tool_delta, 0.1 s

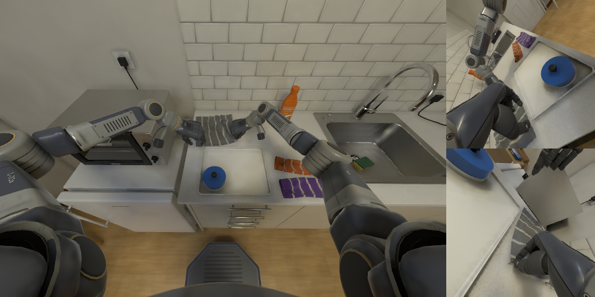R 75 603 553, 0 97 24, -100 0 1, 0, tips 15 41 125, 16 56 127, 7 44 63, -10 41 57, -22 41 52. L -117 502 425, 0 97 24, -100 -1 1, 19, tips 15 -23 124, 15 -71 125, 7 -43 75, -10 -40 66, -21 -39 60. Base. Head 0 52. Camera 1540, 0 79 62, 100 0 0

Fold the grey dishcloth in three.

R499480500500500500500t500513496i503484494m500500500r499501499l500501499 L500500500500500500501t500500500i500500500m500500500l500500500 B500500500
